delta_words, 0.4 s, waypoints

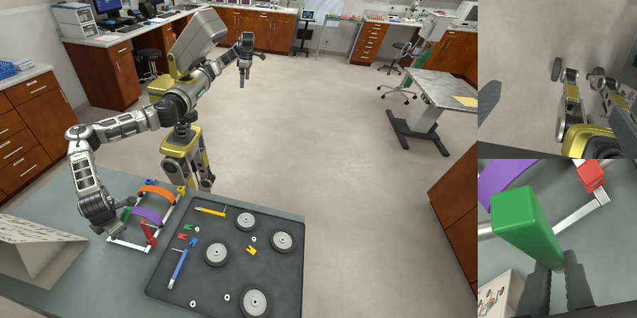R -390 713 397, -11 97 20, 78 21 -59, 15. L 55 495 1176, 0 100 0, -25 0 -97, 110. Base. Camera 883, 3 67 74, 100 -5 0

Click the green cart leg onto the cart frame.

R left 73 down 32 away 56 tipaway 21 ccw 15 tipright 20 close 15 L down 1 B500500500
